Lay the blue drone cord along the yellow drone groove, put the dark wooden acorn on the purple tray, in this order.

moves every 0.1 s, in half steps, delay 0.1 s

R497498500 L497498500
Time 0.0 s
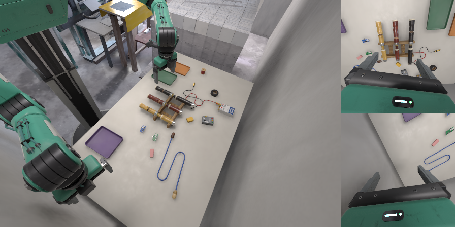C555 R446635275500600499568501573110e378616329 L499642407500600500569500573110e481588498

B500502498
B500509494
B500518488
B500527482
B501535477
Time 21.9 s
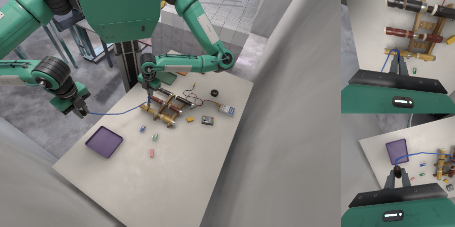C555 R419635339500600500553500585018e329595357 L480669397500600500585500448005e569621419

hold
hold
hold
hold
hold
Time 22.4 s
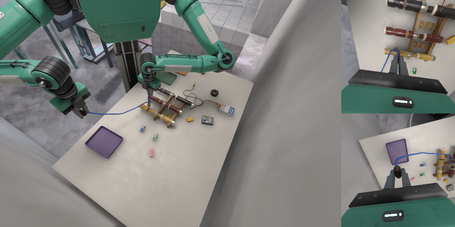C555 R419635339500600500553500585018e329595357 L480669397500600500585500448005e569621419

hold
hold
hold
hold
hold
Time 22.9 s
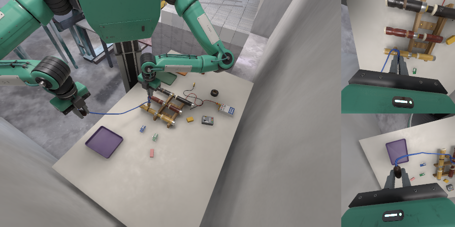C555 R419635339500600500553500585018e329595357 L480669397500600500585500448005e569621419

hold
hold
R500502503 L501484496496486499500
R500506503 L501468488493470499500
R500510503 L501450483490454503500e498496493
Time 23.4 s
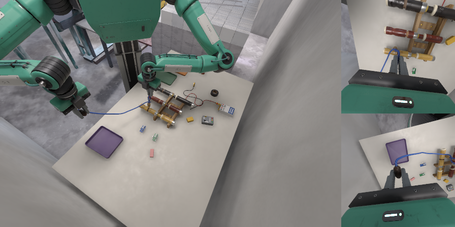C555 R419635339500600500552500585018e329595357 L480668397500600499587500452005e569621418

R500514503 L503438477488442503500e497490488
R500518503 L501436470486436504500e498474473
R502520501 L500444464488434506500e501458463
R503524502 L499452456489434507500e498460463
R503528502 L497460449491434508500e495466468
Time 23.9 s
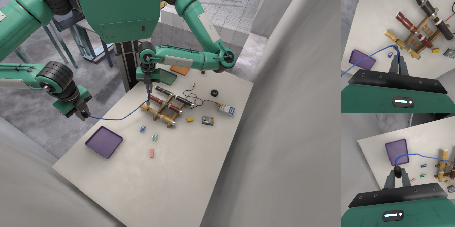C555 R419640339500600500552500585018e328598358 L480652388501599488600501509005e568614411

R504532501 L495468442493434509500e492472471
R504532501 L494474437493434512500e486486479
R503534502 L494480437493436512500e486486479
R503534502 L495480435493436512500e484480475
R504534501 L494480434494434513500e482490478
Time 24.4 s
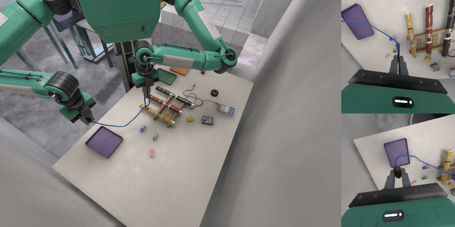C555 R419649339500600500552500585018e329600359 L478645373501598482579510560005e565610405

R504534501 L492480435494434513500e475506483
R504534501 L494480434493436515500e473512486
R503534502 L495478435493436515500e470512487
R503534502 L494478437493436515500e468512485
R504534501 L494480437493436515500e464512484
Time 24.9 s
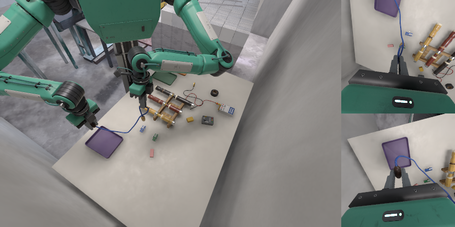C555 R420659338500600500552500585018e330604361 L476640354500598478528521594005e558610400

R503536500 L494480434492434517500e462512483
R504534501 L494480437494438518500e462510483
R503526502 L495484448494450513500
R503518502 L497488465495464509500e468516492
R502508504 L500492484496480505500e478516498
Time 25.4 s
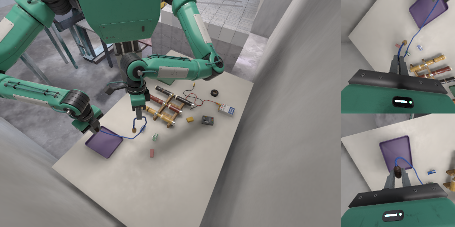C555 R421669338500600500552500585018e331608362 L474635335501596473467525591005e547614396

L501496498
hold
hold
hold
hold
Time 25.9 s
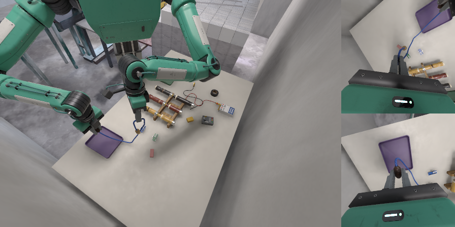C555 R421670338500600500552500585018e331608362 L474634334501596472462526589005e546615396

hold
hold
hold
hold
hold
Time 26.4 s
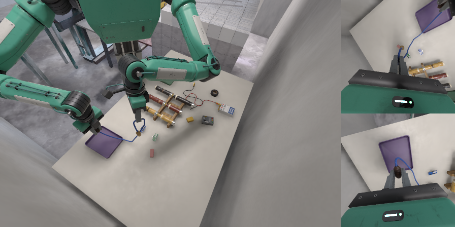C555 R421670338500600500552500585018e331608362 L474634334501596472462526589005e546615396

hold
hold
hold
hold
hold
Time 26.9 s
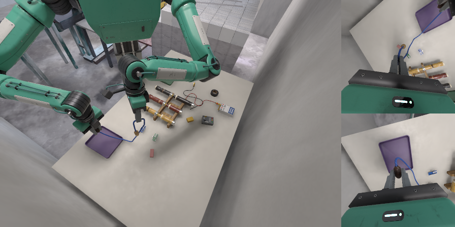C555 R421670338500600500552500585018e331608362 L474634334501596472462526589005e546615396

hold
hold
hold
hold
R502500501 L498496503502508504500
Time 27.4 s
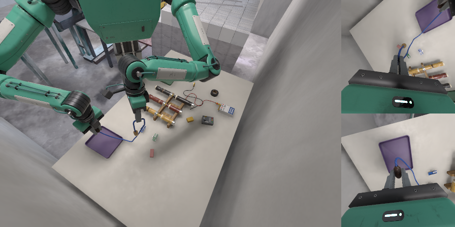C555 R421670338500600500552500585018e331608362 L474634334501596472462526589005e546615396

R502504501 L491494505505520507500
R500506503 L487494510505532507500
R500506503 L484494513504544508500
R500504503 L482492516504556508500
R502504504 L482492519502564507500
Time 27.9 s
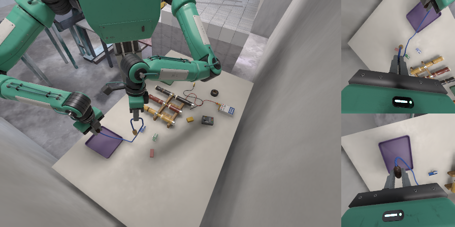C555 R421671338500600500552500585018e331609362 L471634336490597477482521596005e548615396

R500500503 L486494524499568502500e517480498
R500496503 L491496528497570495500
R500488503 L497498533495570491500
R500484503 L502502540493568487500
R500478503 L509506547491568483500
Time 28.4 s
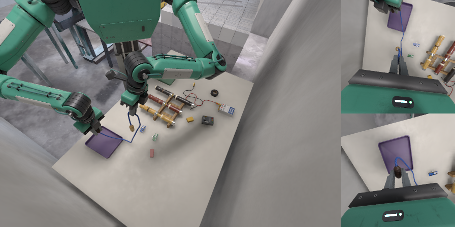C555 R421671338500600500552500585018e331609362 L468633342480597486543521588005e552611396

R499474504 L511512557492568481500
R499466504 L515516568492568481500
R499460504 L519520579494566482500
R496452505 L524526590496564482500
R496448505 L526530599498564483500e537492524
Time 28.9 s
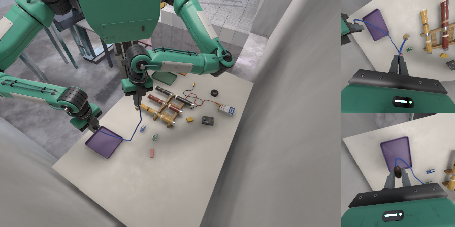C555 R420663338500600500552500585018e330606361 L471637357488599488589515542005e559607399

R496446505 L527534605498564483500e537494527
R498444506 L527538605500562484500e535498527
R498444503 L525546598503558487500
R498446503 L520554587503552490500
R498450503 L515562568506546492500
